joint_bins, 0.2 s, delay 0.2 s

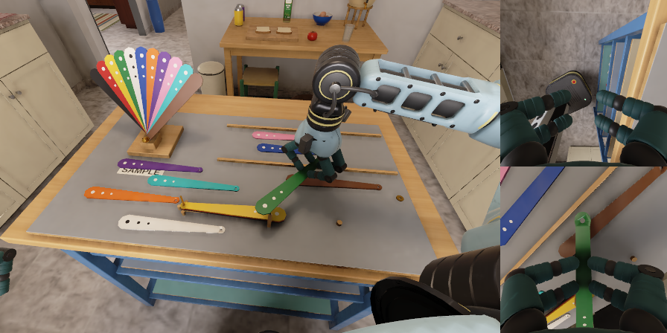R joints 102 77 -93 127 -83 96 31, 375 -288 79, 0 -1 -100, -95 -32 0, 9, tips 19 -13 109, 19 12 109, -19 14 109, -19 -14 109. L joints 135 81 -123 135 -78 94 23, 338 281 88, 0 0 -100, 87 -49 0, 28, tips 19 22 109, 19 -22 109, -19 -22 109, -19 22 109. Torso joints 620. Head -24 48. Camera 124 -32 459, 62 -28 -74, -41 -91 0

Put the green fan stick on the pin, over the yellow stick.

127 104 128 123 129 125 76 0 128 128 128 128 128 128 128 128 128 128 128 128 128 128 128 128 127 128 128 65 128 128 128 128 128 128 128 128 128 128 128 128 129 128 128
